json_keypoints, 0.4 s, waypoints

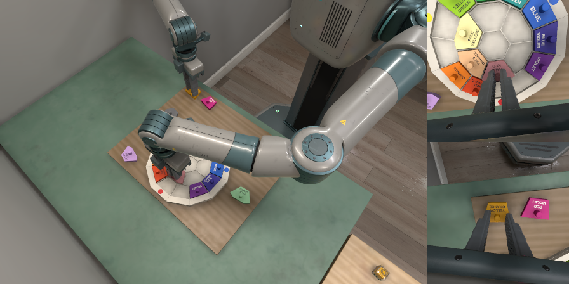R 472 -232 35, 0 0 -100, 5 100 0, 29. L 712 21 45, 0 0 -100, -22 97 0, 10. Base. Camera 796 368 808, -28 -41 -87, -80 61 -3
{"right": {"points": [472.3, -232.0, 155.3, 470.6, -256.7, 35.4, 473.1, -207.4, 35.3]}, "left": {"points": [712.2, 21.2, 164.9, 708.6, 35.6, 44.8, 715.4, 6.0, 44.9]}, "base": [0.0, 0.0, 0.000]}

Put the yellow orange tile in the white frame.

{"right": {"points": [472.3, -232.1, 152.2, 471.4, -242.3, 32.2, 472.4, -222.0, 32.2]}, "left": {"points": [712.5, 21.3, 159.0, 706.6, 45.0, 39.0, 717.7, -3.1, 39.1]}, "base": [0.1, 0.0, 0.000]}
